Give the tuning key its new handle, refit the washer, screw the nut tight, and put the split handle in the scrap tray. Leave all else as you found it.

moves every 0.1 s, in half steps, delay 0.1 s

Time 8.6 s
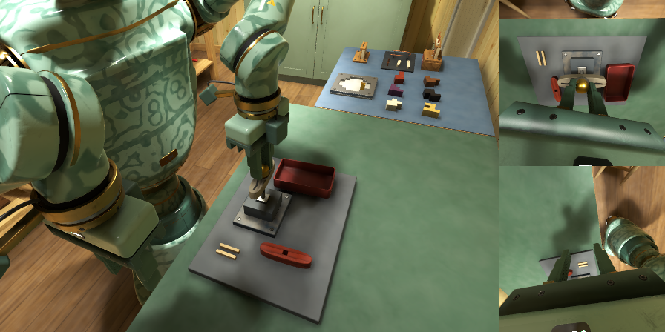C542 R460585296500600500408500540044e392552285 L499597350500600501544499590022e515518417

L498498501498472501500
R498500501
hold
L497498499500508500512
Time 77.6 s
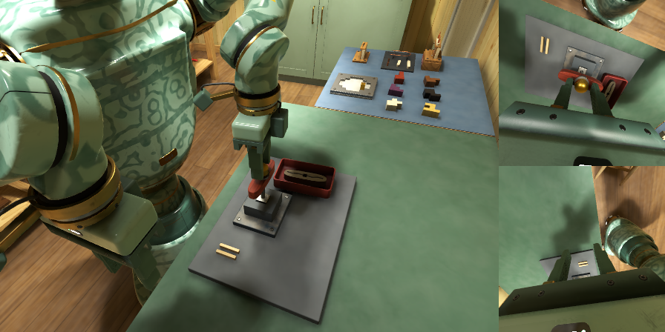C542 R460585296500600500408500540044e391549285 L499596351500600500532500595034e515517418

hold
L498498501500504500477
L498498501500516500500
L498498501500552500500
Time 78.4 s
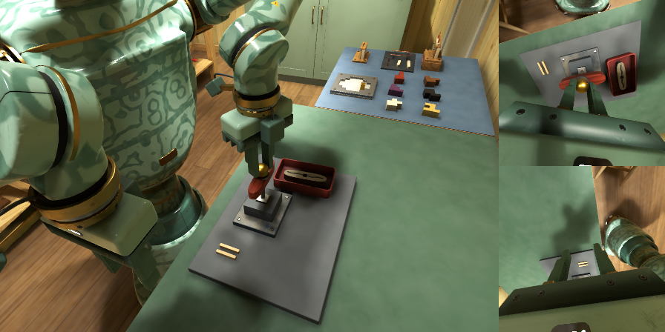C542 R460585295500600500408500540044e391549285 L499596351500600500590500543022e521527418

L498500501499622498500
L498500501499622498500
L500500500501622497500
L500502500502622499500
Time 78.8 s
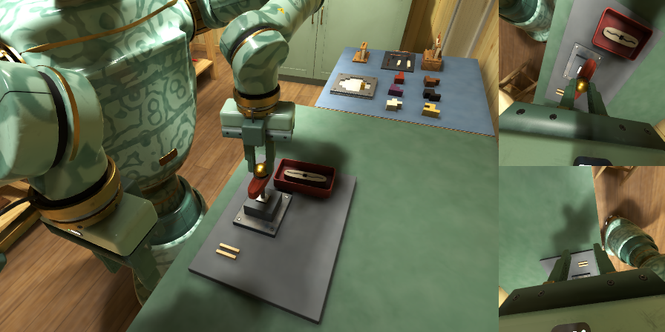C542 R460584296500600500408500540044e391549285 L499596351500600500590500457022e525537418

L500502500500622500500
L498502501500622500500
L498502501499622498500
L498502501499622498500
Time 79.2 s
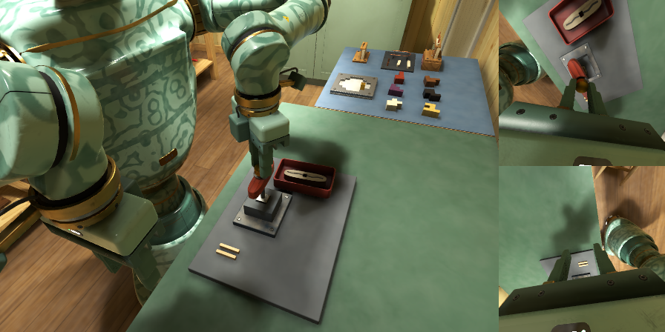C542 R460585296500600500408500540044e391549285 L499596351500600500522500402022e527547417

L498502501500622500500
L497502499502622499500e496552491
L497502499502622499500
L498502501500622500500
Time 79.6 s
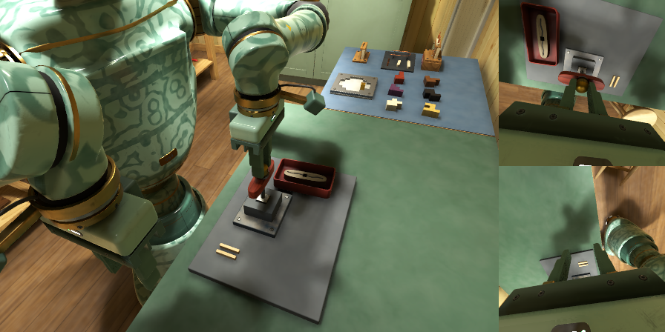C542 R460584296500600500408500540044e391549285 L499595350500600500438501422022e526556415

L498502501500622500500
L498502501500622500500e495532494
L498502501500624500500e498514496
L498502501500624500500e499506498
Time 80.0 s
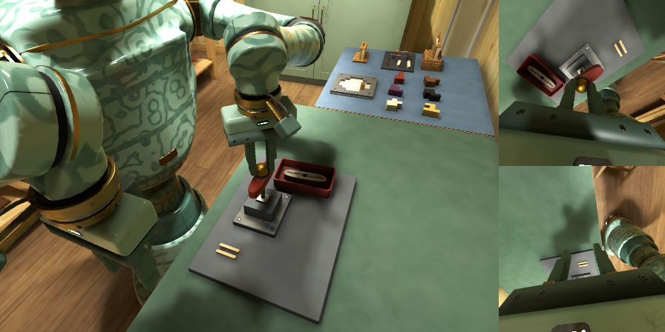C542 R460585295500600500408500540044e391549285 L499595350500600500400500500022e525562414

L498502501500622500500e497504499
L498502501502622499500e496506497
L498502501502614499500
L498502501500572500500
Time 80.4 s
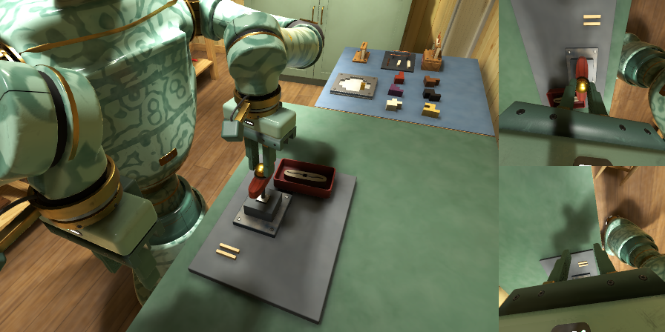C542 R460585296500600500408500540044e391549285 L499596350500600500435500576022e524564414

L498502501500528500500
hold
hold
L498502501500450500512
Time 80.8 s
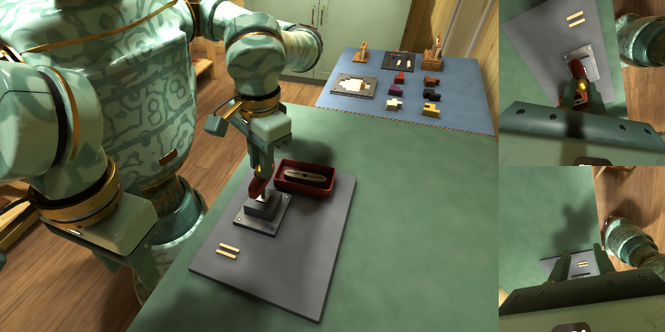C542 R460584296500600500408500540044e391549285 L499596350500600500446500584022e524565413

L499502503500402500500
L501500502498380501500
L498498501498376501500
L498498501498378501500
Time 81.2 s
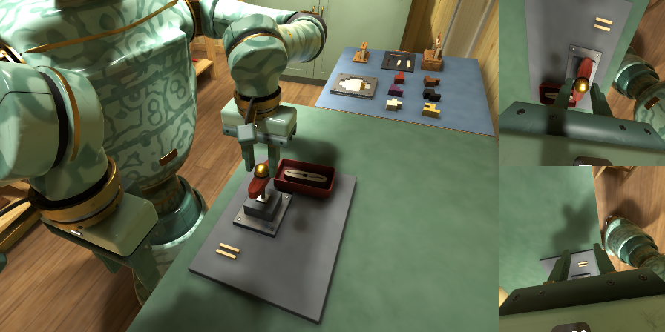C542 R460584296500600500408500540044e391549285 L499596350500600500402500520034e526557416

L500498500500378500500
L500498500500378500500
L498496501498378501500
L499496503498378501500
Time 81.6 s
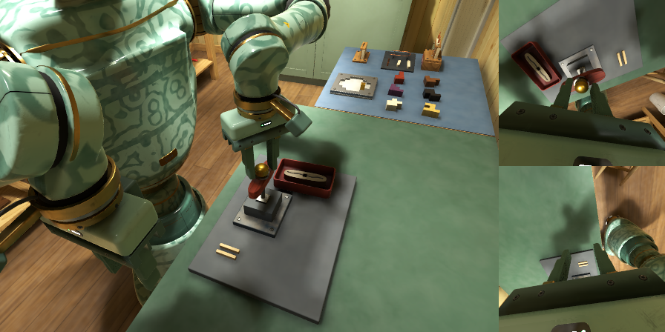C542 R460585295500600500408500540044e391549285 L499596350500600500423500436034e527546417

L499498503498378501500
L498498501500378500500
L498498501500378500500
L498498501498378501500
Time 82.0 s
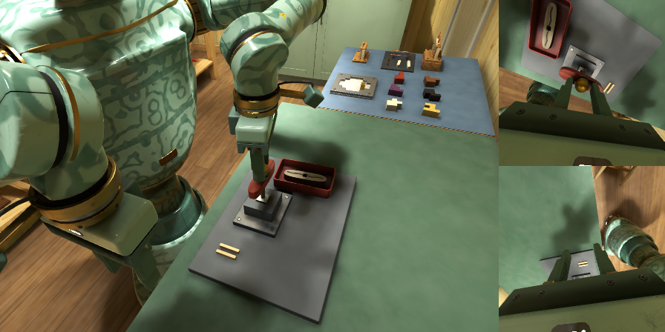C542 R460585295500600500408500540044e391549285 L499596351500600500503500400034e525536418

L498498501498380501500
L500498500499380503500
L500498500499378503500
L499498503500378500500
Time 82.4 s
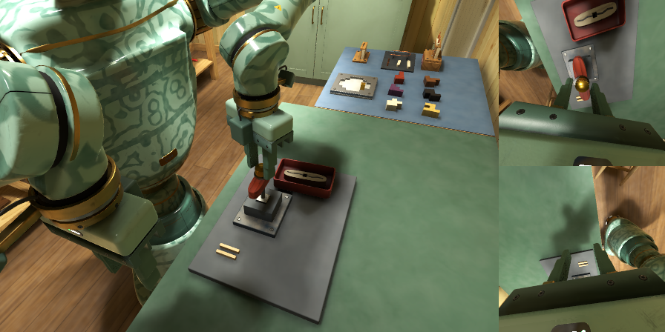C542 R460585295500600500408500540044e391549285 L499596350500600500579500439034e521527418

L499498503500378500500
L498498501498378501500e467450496
L498498501498378501500e477466498
L498498501499378503500e488484499
